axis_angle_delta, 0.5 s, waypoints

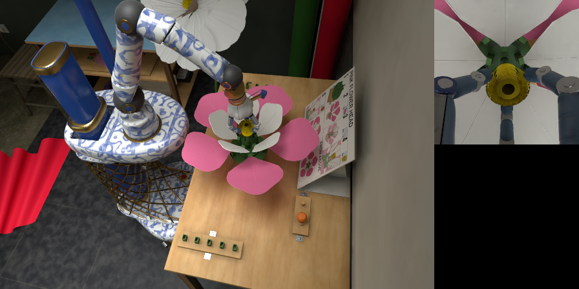R 485 7 985, 15 4 -99, 9 -100 -3, 45, tips 0 -29 146, 28 17 146, -25 15 146. Base. Camera 635 -702 1933, -21 53 -82, 97 21 -11

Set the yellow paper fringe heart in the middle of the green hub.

position: 0.0 0.1 -0.6; rotation: -0.98 0.19 0.00 1.1; gripper: 3.0; thumb: 0.0 1.5 -0.6; index: -1.9 -1.1 -0.7; middle: 1.8 -1.1 -0.8
base: 0.0 0.0 0.0
